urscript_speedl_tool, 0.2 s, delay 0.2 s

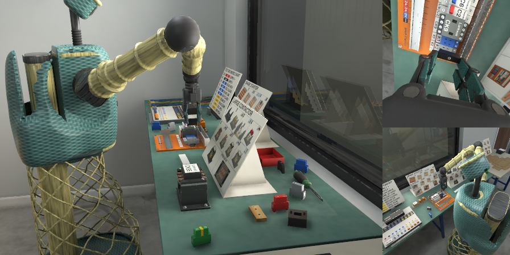R -7 424 1666, -1 100 1, 99 1 15, 46. Base. Camera 565, -1 27 96, 100 3 0

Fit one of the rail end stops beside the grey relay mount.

speedl(in_tool([-0.041, -0.009, 0.118, 0.00, 0.00, 0.00]), a=5)
rq_move(172)
set_base([0.000, 0.000, 0.00])
